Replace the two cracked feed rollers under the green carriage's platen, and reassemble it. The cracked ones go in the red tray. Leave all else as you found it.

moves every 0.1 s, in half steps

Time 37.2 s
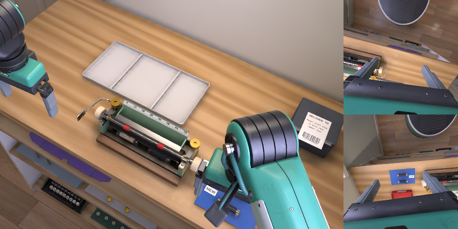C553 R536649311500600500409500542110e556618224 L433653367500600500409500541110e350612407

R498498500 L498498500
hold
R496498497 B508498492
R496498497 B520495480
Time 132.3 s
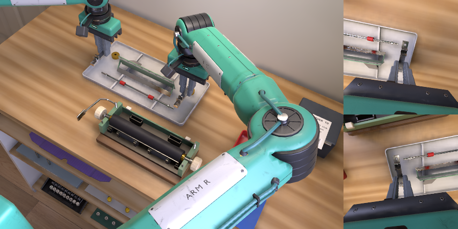C553 R521684408500600500413500550012e550612321 L459685444501600500413500548012e367631424

R502416452 L509412463
R504442424 L517438436
R509468402 L524464410e518484498
R509488390 L526486397e529488498
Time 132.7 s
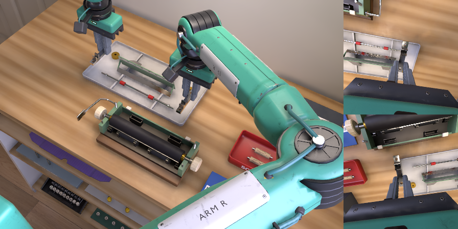C553 R522674391500600500413500550012e556604308 L463674429500600501413500548012e369625424

R507498386e540494411 L524496394
R507500386e537496408 L524498396
R507498388e533500408 L524496396
R505506404e524510423 L524498394498502500500
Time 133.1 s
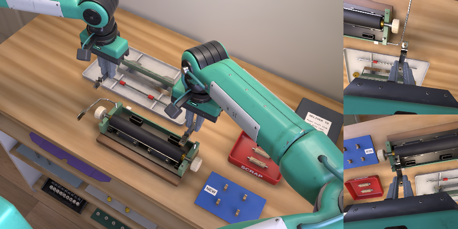C553 R524674368500600500413500550012e564603288 L468674407500600501413500549012e376623423

R503518432e517514446 L524498396
R501522460498502500500 L522506412
L514518439
L504520468
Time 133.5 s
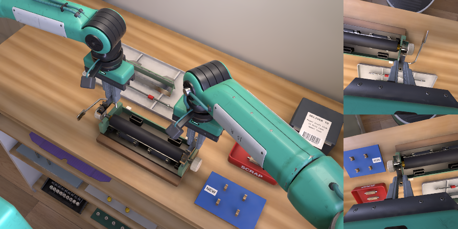C553 R525677361500600500414500551012e567606280 L473676391500600500413500549012e384624422

L500510488
hold
hold
R498498498
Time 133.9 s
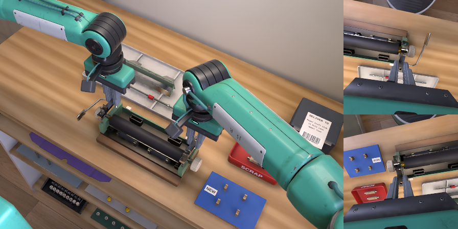C553 R524677361500600500414500551012e567605280 L473677390500600500413500549012e385625422

hold
L496498499
R496498499 L494498499
hold
R496498499
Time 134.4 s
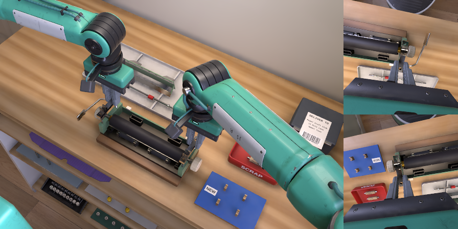C553 R524677361500600500414500551012e567605280 L473677390500600500413500549012e385625422

hold
hold
R498506500 L498508500
R498514502 L496516499
R500516502500498500500 L496516499
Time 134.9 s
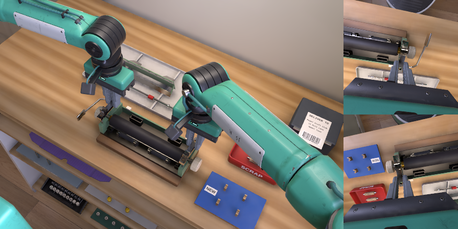C553 R524680361500600500414500550012e567606280 L472680390500600500413500549012e385626422

R500510500 L498510502
R498506498 L498506500
R496508497 L498506498
R496506499 L498506498
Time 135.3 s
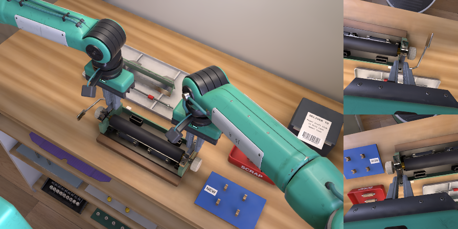C553 R524682361500600500413500550012e567607281 L472682390500600500413500549012e385628422

R498506500 L498506500
R498506498 L496508499
R498508498 L494508499
R500508498 L496508499
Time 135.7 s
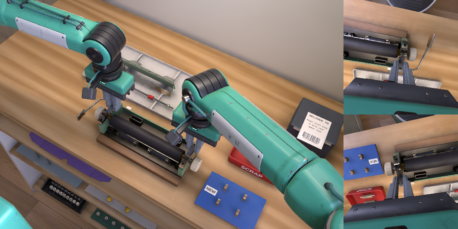C553 R524683361500600500413500550012e567608281 L472683390500600500413501549012e385629422

R500508500500500498500 L496508499
R498508500 L496508499
R498506500 L498508500
R498502500
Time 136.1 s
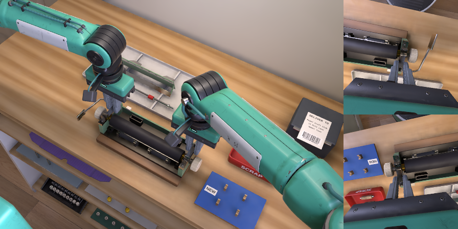C553 R525685361500600500413500550012e567609281 L472686390500600500413500549012e385630422

hold
hold
R498502500500500500510 L498500500500500500510
hold
hold
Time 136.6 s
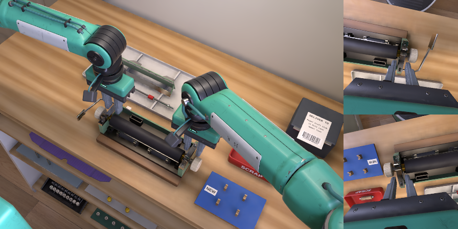C553 R525686361500600500413500550022e567609281 L472686390500600500413500549022e385630422

hold
R496484497 L496482497
R496460497 L496456499
R498446516500494500500e492474511 L496444518502486500500
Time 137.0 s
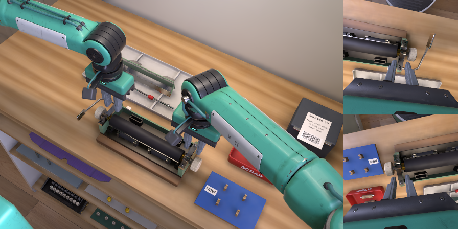C553 R525682361500600500413500550022e567608281 L472682390500600500413500549022e385628422

R498450544500486500500 L491452549500462500500
R496466574500480500512 L489472581500438500512
R496490592500474500500 L486494601500424500500
R499506599500470500500 L486506607500418500500e471502506
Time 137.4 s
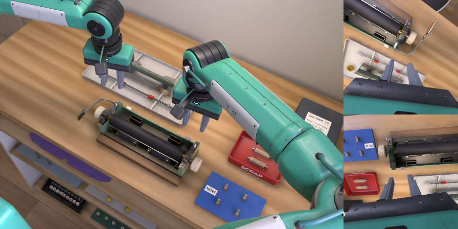C553 R524675372500600500408500540034e563605292 L471675402500600500402500519034e380625423

R499510599500470500500 L485510609500416500500e475502505
R497508598502470500500 L486508607500416500500e483504504
R497508598502470498500 L486508607502416500500e490506501
R499510599502468498500 L486508607502418500500e498502502
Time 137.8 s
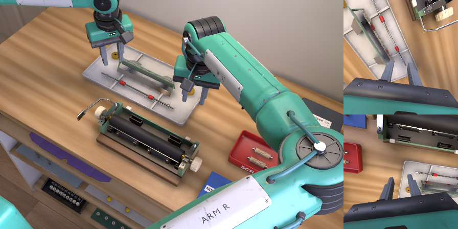C553 R525678396500600499401500516034e556608310 L468678429500600499413499451034e375626424

R499510599502468500500 L486510605502418500500
R500526591502472500500 L488524593502424500500
R500548575502478498500 L490546575502438500500
R499562550502484498500 L493560550502460498500
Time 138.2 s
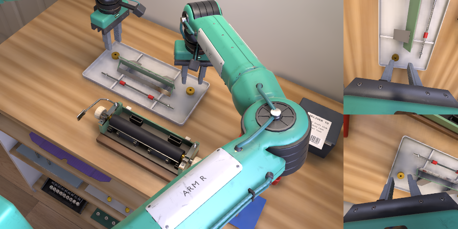C553 R524682414500600499400500497034e546614326 L466682447500600499447499415034e376628423

R501558522 L497560522
R501542504 L499544504502496500500
L501520496
R501502496
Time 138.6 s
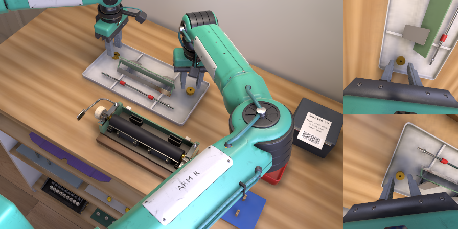C553 R525693419500600500400500492034e544619329 L465693452500600500458500409034e377633423

hold
R498498498
hold
hold
L501496496
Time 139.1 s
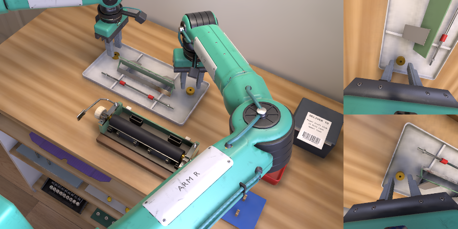C553 R525692419500600500400500492034e544619329 L465693452500600500458500409034e377634423

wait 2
L500498498
hold
R500500498 L500500498
R500510498e493504509 L498510500
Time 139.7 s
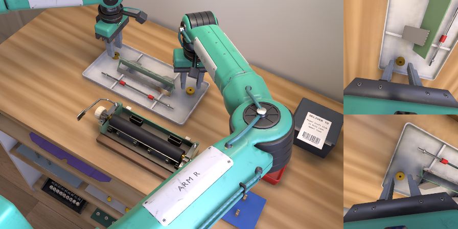C553 R525693419500600500400500493034e544619329 L466693452500600500458500409034e377634423

R500522498 L498522500
R500526500 L498528500e506512497
R500526500 L500524498e506510497
R500514498 L500512498e510504499
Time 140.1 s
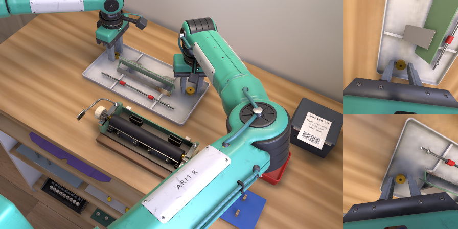C553 R525698419500600500400500493034e544621329 L466699452500600500458500409034e377635423

hold
hold
R498496498500500500466 L498496498500500498466
hold
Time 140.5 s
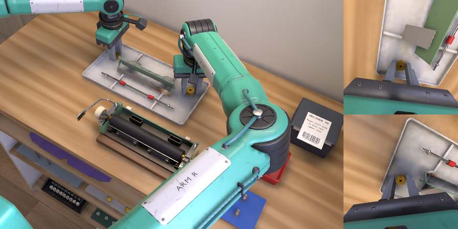C553 R525698419500600500400500492024e544622329 L466699452500600500458500409023e377635423

hold
hold
R500496498 L500494498
R500474500 L500470498
R500446500 L498442498
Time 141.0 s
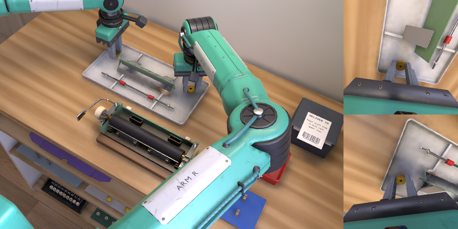C553 R525697419500600500400500492023e544621329 L466697452500600500458500409023e377635423

R499420496 L499414496
R497408492 L499404490
R499408476 L504406470e504456501
R500418454 L507418446
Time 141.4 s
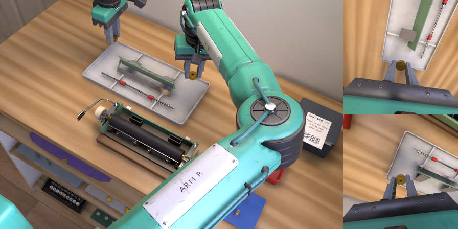C553 R525677416500600500400500492023e545612326 L466677448501600500458501409023e376626424

R502444426 L511446417
R501470403 L512476397
R502488395e547484422 L515492389498500502500e510496497
R500494393 L515496389
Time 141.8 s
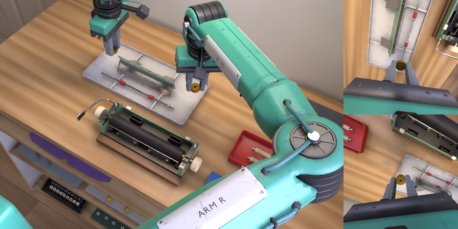C553 R525671396500600501400501492023e555605311 L469672427500600500458500409023e376623424

R500498393 L515498387
R500500395 L513498389
R500500409 L510498407
R500500425 L508498422
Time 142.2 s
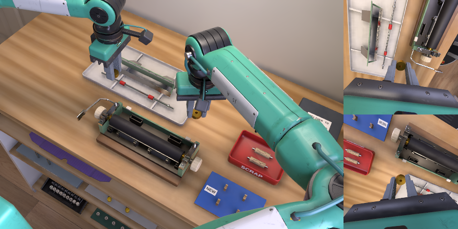C553 R525671378500600501400500492023e563605293 L472671408500600500458500409023e380623423

R499500435e515498452 L509498431e525448491
R499498445 L506500440500502500500e525364479
R498496455 L502496454e525336465
R497498463 L501496464e523368461
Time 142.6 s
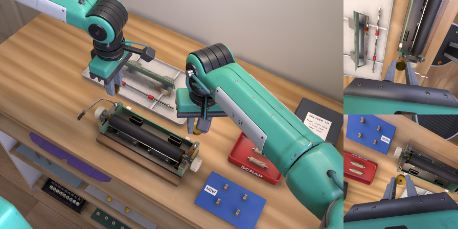C553 R526672365500600500400500493023e566605283 L474672394500600501457500410023e385601419

R498498473 L501498476498498500500e523414467
L499498490e515460482
R498498498 L496498497
hold
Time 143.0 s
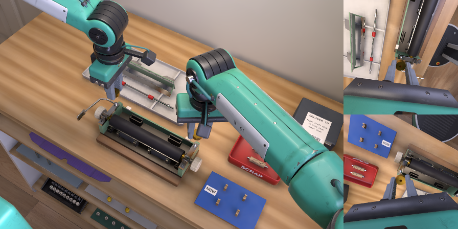C553 R526672363500600500400500493023e566605280 L474672392500600500458499409023e388590414

hold
hold
hold
L496498499
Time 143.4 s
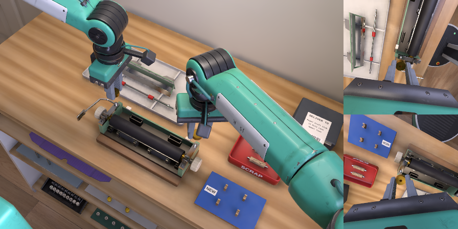C553 R526672363500600500400500493023e566605280 L474672392500600500458500409023e388589414

L496498499
hold
hold
R496516497500478500500 L498516498500508498500
R496532497500460500500 L498532498500514498500
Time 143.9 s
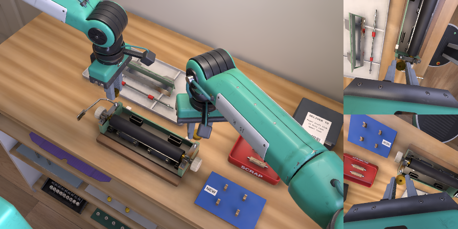C553 R525673363500600500401500487023e567606280 L474673392500600500456500410023e388590414

R498536500500466500500 L496538499500512500500
R498530500500480500500 L498530500500508500500
R496520497 L498520500
R496510497 L496510497
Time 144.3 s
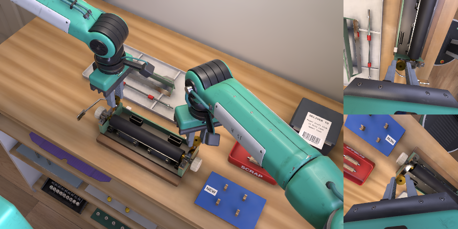C553 R526679363500600500405500470023e567609281 L474680392500600500450500413023e389594416

R496510497500500500500 L496508499
R496514497 L498508500
R496518497 L498508500
R496520497500508500500 L498506500500508502500
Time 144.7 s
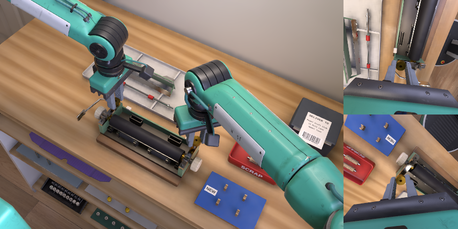C553 R526679363500600501405501470023e567609281 L474682392500600500450500413023e389595416

R496520497498546500500e499502508 L496502499500546500500e502510502
R497518496498588502500e497498510 L496502499500588500500
R498510500500610500500e497496508 L496502499500610500500
R498500500500614500500e497496506 L498502500500614500500
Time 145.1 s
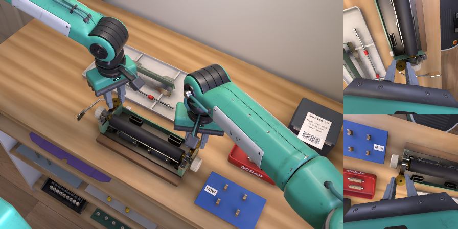C553 R525682363500600500402500521023e567609282 L474682392500600500413500450023e389598417

R498500500500616500500 L498502500500616500500
R498500500500616500500 L498502500500614500500e497526508
R498500500500616500500 L498502500500616500500
R498500500498616500500e497492506 L498502500498616500500e497524508
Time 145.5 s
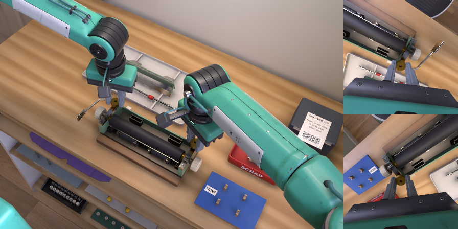C553 R525682363500600500450500587023e567608282 L474682392500600500405500531023e388603418

R498500500498616500500 L498502500498614500500
R498500500500616500500 L498502500500614498500e499518504
R498500500500614500500e497492504 L498502500500616498500
R498500500498614500500 L498502500500616498500
